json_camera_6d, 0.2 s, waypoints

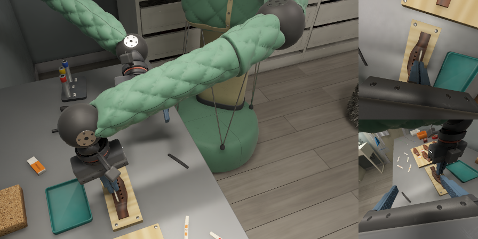R -91 2 807, 18 92 -35, -98 14 -14, 110. L -160 160 773, 15 71 69, -90 38 -20, 2. Camera 690, 0 -72 -69
{"right": {"position": [-0.091, 0.002, 0.807], "rotation": [0.081, -0.364, -0.928, -0.981, 0.138, -0.140], "gripper": 0.110}, "left": {"position": [-0.160, 0.160, 0.773], "rotation": [0.403, 0.590, -0.700, -0.903, 0.379, -0.200], "gripper": 0.002}}

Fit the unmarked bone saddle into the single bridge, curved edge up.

{"right": {"position": [-0.091, 0.002, 0.807], "rotation": [0.081, -0.365, -0.928, -0.980, 0.138, -0.140], "gripper": 0.110}, "left": {"position": [-0.160, 0.161, 0.775], "rotation": [0.406, 0.588, -0.699, -0.909, 0.336, -0.245], "gripper": 0.000}}
